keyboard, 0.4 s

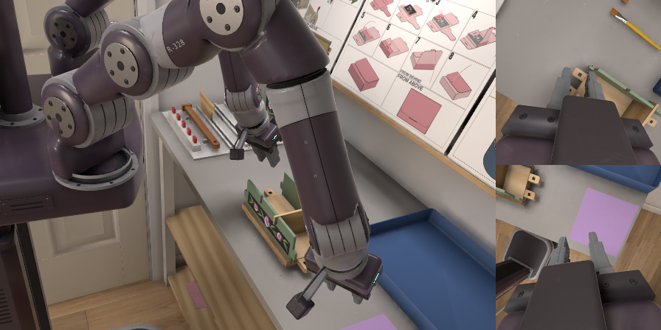R 190 551 537, 28 87 42, 82 0 -57, 34. L 90 608 1005, 32 87 37, 76 -1 -65, 27. Base. Camera 734, 4 53 85, 100 -7 0

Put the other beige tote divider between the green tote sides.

L> a42 f2 w101 q15
